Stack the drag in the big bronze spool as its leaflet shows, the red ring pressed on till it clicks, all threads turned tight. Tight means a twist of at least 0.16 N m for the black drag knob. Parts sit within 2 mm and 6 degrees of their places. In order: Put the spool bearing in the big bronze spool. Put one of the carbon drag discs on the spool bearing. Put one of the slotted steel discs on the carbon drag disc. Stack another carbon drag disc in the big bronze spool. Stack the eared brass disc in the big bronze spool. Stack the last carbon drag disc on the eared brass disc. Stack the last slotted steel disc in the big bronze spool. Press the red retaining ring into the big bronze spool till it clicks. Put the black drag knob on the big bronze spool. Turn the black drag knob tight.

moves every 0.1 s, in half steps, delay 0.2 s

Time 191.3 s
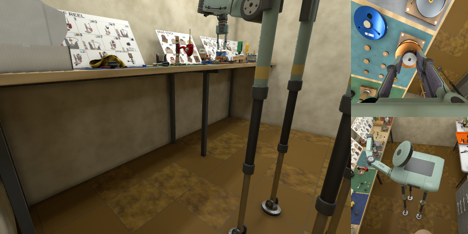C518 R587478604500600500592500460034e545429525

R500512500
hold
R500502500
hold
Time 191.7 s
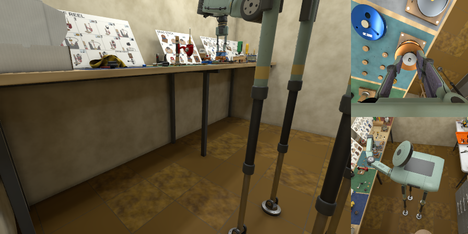C518 R587481604500600500592500460034e544430525

hold
R500500500501500502510
R500500500501500502509
hold
hold
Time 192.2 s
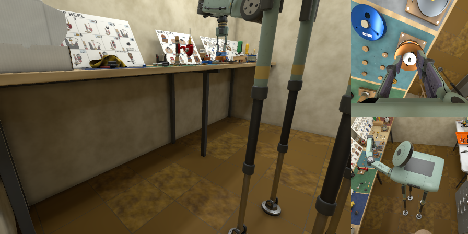C518 R587481604500600500592500460042e544430525

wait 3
R498482494500500500512
R495462484500498497500
R481452452502488496500e451480465
R465456421502474493500
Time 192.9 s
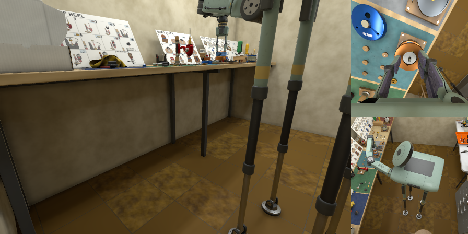C518 R586479603500600500592500460044e543429524

R454466399502462489500
R451474392502456486500
R445482391504452485500
R439486396504452485500
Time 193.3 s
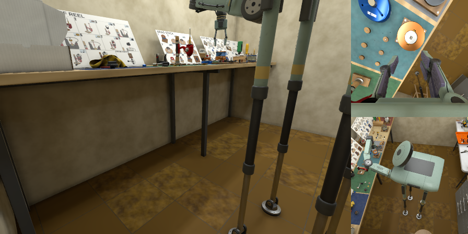C518 R578470584506600504598495483055e524425508

R431490399501452484500
R428492401501452484500
R422496406502452483500
R420498410504454485500
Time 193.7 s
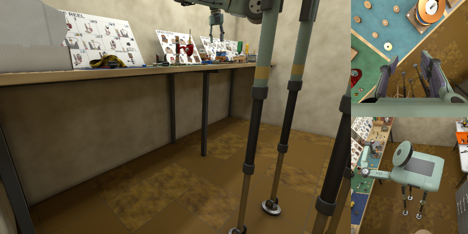C518 R566468566513599510598486512055e507424483

R416500413502454486500e459528363
R416502413502452486500
R416502413502452486500
R414500412502452486500
